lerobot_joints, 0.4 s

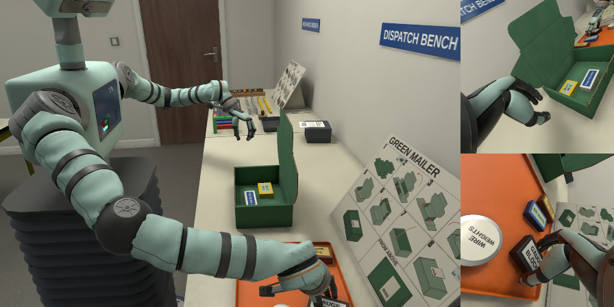R joints 48 53 -49 51 119 -53 -74, 600 -397 22, 31 -20 -93, 41 91 -6, 59, tips 13 4 105, 18 76 106, 3 77 105. L joints 26 60 -20 115 85 -69 39, 471 229 162, 0 -26 -97, -91 41 -11, 25, tips 13 -20 104, 17 -58 106, 3 -58 105. Torso joints 299. Base. Camera 415 -852 585, 0 91 -41, 100 -3 -5
{"right_j1.pos": 48.0, "right_j2.pos": 53.4, "right_j3.pos": -48.7, "right_j4.pos": 51.2, "right_j5.pos": 118.6, "right_j6.pos": -52.6, "right_j7.pos": -73.9, "right_grip.pos": 74, "right_thumb_x.pos": 12.7, "right_thumb_y.pos": 4.3, "right_thumb_z.pos": 105.0, "right_index_x.pos": 17.7, "right_index_y.pos": 76.2, "right_index_z.pos": 106.0, "right_middle_x.pos": 3.3, "right_middle_y.pos": 76.6, "right_middle_z.pos": 105.3, "left_j1.pos": 25.6, "left_j2.pos": 59.7, "left_j3.pos": -19.6, "left_j4.pos": 115.0, "left_j5.pos": 84.7, "left_j6.pos": -69.0, "left_j7.pos": 38.9, "left_grip.pos": 32, "left_thumb_x.pos": 12.8, "left_thumb_y.pos": -20.3, "left_thumb_z.pos": 104.3, "left_index_x.pos": 17.3, "left_index_y.pos": -58.3, "left_index_z.pos": 105.7, "left_middle_x.pos": 3.3, "left_middle_y.pos": -58.4, "left_middle_z.pos": 105.2, "t1.pos": 299.4, "forward.pos": 0.0, "left.pos": 0.0, "turn_left.pos": 0.0}

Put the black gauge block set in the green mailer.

{"right_j1.pos": 48.0, "right_j2.pos": 52.1, "right_j3.pos": -48.3, "right_j4.pos": 49.1, "right_j5.pos": 118.6, "right_j6.pos": -52.6, "right_j7.pos": -75.3, "right_grip.pos": 78, "right_thumb_x.pos": 12.7, "right_thumb_y.pos": 1.6, "right_thumb_z.pos": 104.7, "right_index_x.pos": 17.6, "right_index_y.pos": 77.9, "right_index_z.pos": 106.0, "right_middle_x.pos": 3.2, "right_middle_y.pos": 77.0, "right_middle_z.pos": 105.3, "left_j1.pos": 25.8, "left_j2.pos": 59.6, "left_j3.pos": -19.8, "left_j4.pos": 114.7, "left_j5.pos": 84.7, "left_j6.pos": -69.1, "left_j7.pos": 38.8, "left_grip.pos": 31, "left_thumb_x.pos": 13.1, "left_thumb_y.pos": -20.7, "left_thumb_z.pos": 104.1, "left_index_x.pos": 17.2, "left_index_y.pos": -59.0, "left_index_z.pos": 105.2, "left_middle_x.pos": 3.3, "left_middle_y.pos": -59.1, "left_middle_z.pos": 105.2, "t1.pos": 299.4, "forward.pos": 0.2, "left.pos": -0.2, "turn_left.pos": 0.0}
